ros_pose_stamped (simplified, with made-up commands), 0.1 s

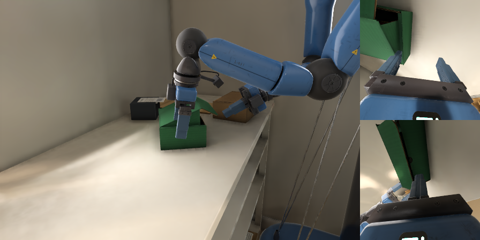R 426 -21 88, 88 10 -47, -47 -6 -88, 0. L 582 127 104, 16 -16 -97, -8 98 -18, 90. Base. Camera 563 788 342, 3 -95 -32, -100 -2 -3
right_pose: {position: {x: 0.4257, y: -0.0209, z: 0.0883}, orientation: {x: -0.640, y: 0.571, z: -0.343, w: 0.382}}
right_gripper: {position: 0.0000}
left_pose: {position: {x: 0.5820, y: 0.1267, z: 0.1035}, orientation: {x: -0.047, y: 0.992, z: -0.086, w: 0.077}}
left_gripper: {position: 0.0904}
base: {forward: 0.0000, left: 0.0000, turn_left: 0.000}

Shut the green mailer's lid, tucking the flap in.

right_pose: {position: {x: 0.4217, y: -0.0116, z: 0.0724}, orientation: {x: -0.630, y: 0.562, z: -0.358, w: 0.399}}
right_gripper: {position: 0.0001}
left_pose: {position: {x: 0.5532, y: 0.1222, z: 0.1003}, orientation: {x: -0.047, y: 0.993, z: -0.085, w: 0.074}}
base: {forward: -0.0001, left: -0.0001, turn_left: 0.000}
